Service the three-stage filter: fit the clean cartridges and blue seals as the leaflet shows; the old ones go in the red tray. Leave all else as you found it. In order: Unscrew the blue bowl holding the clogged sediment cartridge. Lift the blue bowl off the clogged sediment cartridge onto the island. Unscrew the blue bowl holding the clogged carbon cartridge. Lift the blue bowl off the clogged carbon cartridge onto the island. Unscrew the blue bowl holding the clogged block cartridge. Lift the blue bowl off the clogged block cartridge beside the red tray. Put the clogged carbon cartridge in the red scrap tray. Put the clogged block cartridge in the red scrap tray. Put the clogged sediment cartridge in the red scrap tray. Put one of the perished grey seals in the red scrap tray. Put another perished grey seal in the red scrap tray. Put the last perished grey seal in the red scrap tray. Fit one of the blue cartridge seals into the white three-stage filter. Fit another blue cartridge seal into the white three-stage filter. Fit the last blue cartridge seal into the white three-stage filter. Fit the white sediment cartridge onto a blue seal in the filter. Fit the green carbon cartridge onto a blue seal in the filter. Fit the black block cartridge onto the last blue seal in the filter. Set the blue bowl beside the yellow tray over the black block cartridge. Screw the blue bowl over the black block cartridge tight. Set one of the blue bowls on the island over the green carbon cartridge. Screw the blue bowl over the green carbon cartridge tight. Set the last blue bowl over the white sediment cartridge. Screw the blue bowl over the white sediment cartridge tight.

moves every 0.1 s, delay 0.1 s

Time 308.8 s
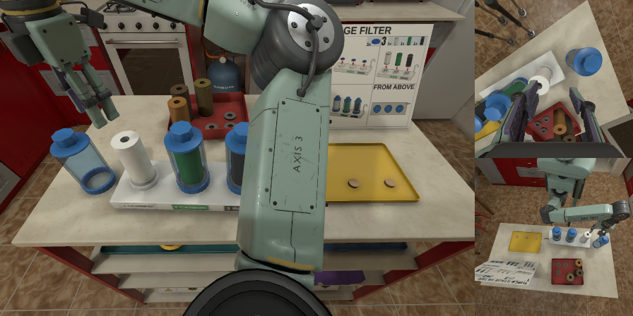C549 R432559331501600500412501547056e518530322 E513548

R457507504501483501500
R459509504500483501500e460511506
R468512503500487501500
R478515502501491501500
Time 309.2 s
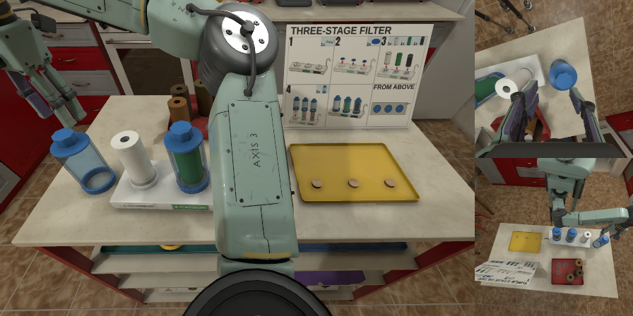C549 R414562332500600499403501524056e500532325 E513548

R489513501
R496510501
R500506501500500500500
hold
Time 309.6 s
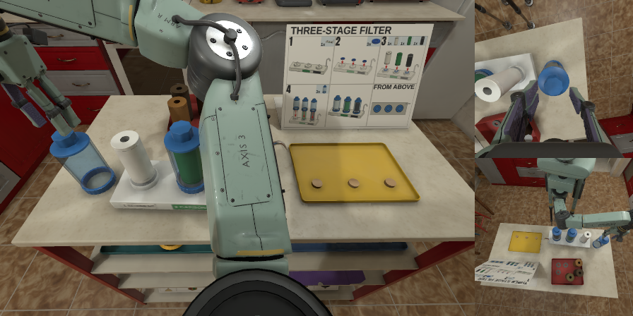C549 R410567333500600500402500518056e495535326 E513548

hold
hold
R500500500500478500500
R500500500500457500500
R500500500500448500500
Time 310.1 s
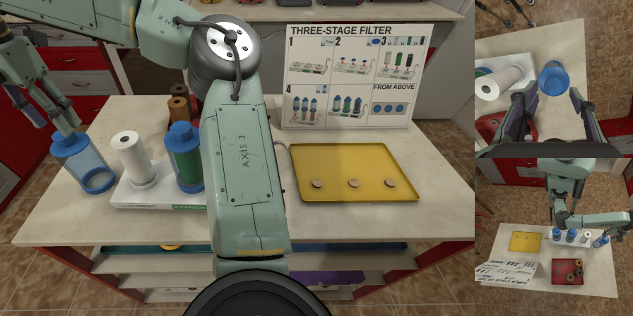C549 R410567333500600500400500507056e495536326 E513548

R500500500500448500500
R500500500500448500500
R500501500500451500500e498504502
R500507500500470500500
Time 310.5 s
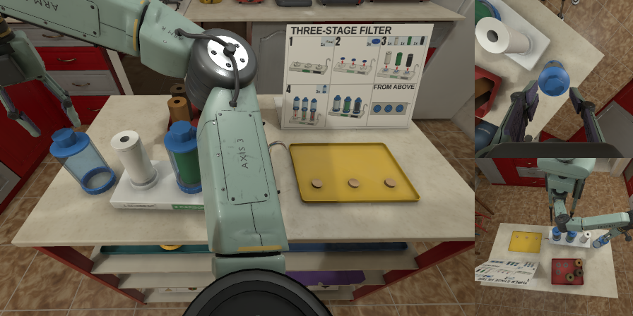C549 R410567333500600500425500434056e493541328 E513548

R501512499500489500500e504502502
R501515500
R500514500
R500513500500500500500
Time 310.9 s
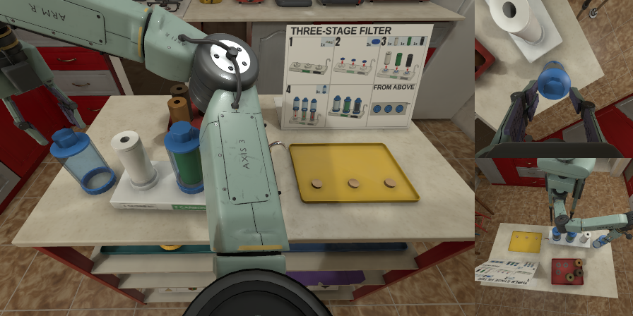C549 R410572333500600500445500416056e494543329 E513548

R500510500
R500506500
R500502500
hold
